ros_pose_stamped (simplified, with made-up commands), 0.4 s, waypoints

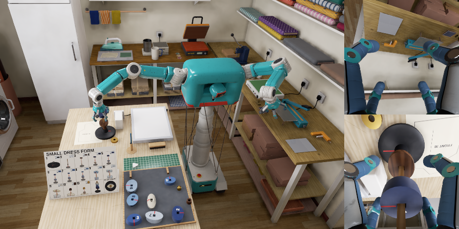R 155 -817 186, -24 3 -97, -75 -63 17, 87, tips 0 -49 123, 48 0 123, 0 52 123, -52 0 123. L 474 260 375, -23 59 -77, -48 -76 -44, 84, tips 0 48 123, 49 0 123, 0 -49 123, -49 0 123. Base. Camera 1604 -621 1257, -79 16 -60, 17 98 4
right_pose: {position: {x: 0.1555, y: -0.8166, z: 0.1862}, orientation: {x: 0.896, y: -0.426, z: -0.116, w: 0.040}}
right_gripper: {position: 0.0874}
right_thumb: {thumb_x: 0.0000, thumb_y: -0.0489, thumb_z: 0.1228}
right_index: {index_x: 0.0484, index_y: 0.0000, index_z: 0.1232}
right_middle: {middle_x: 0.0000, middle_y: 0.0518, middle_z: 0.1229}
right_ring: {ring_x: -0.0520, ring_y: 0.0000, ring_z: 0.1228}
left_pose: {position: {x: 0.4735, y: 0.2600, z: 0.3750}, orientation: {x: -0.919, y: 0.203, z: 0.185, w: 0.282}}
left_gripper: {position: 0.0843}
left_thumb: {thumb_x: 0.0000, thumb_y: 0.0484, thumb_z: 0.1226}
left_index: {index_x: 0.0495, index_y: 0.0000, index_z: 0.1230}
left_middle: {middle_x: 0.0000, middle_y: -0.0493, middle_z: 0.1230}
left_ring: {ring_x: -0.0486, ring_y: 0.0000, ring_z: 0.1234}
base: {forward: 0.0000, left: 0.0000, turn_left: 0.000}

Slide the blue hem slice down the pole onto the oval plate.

right_pose: {position: {x: 0.1556, y: -0.8168, z: 0.1245}, orientation: {x: 0.898, y: -0.426, z: -0.107, w: 0.037}}
right_gripper: {position: 0.0728}
right_thumb: {thumb_x: 0.0000, thumb_y: -0.0490, thumb_z: 0.1228}
right_index: {index_x: 0.0485, index_y: 0.0000, index_z: 0.1231}
right_middle: {middle_x: 0.0000, middle_y: 0.0116, middle_z: 0.1139}
right_ring: {ring_x: -0.0115, ring_y: 0.0000, ring_z: 0.1138}
left_pose: {position: {x: 0.4740, y: 0.2600, z: 0.3749}, orientation: {x: -0.919, y: 0.203, z: 0.186, w: 0.282}}
left_gripper: {position: 0.0845}
left_index: {index_x: 0.0496, index_y: 0.0000, index_z: 0.1230}
left_middle: {middle_x: 0.0000, middle_y: -0.0496, middle_z: 0.1230}
left_ring: {ring_x: -0.0487, ring_y: 0.0000, ring_z: 0.1232}
base: {forward: -0.0002, left: 0.0000, turn_left: 0.000}
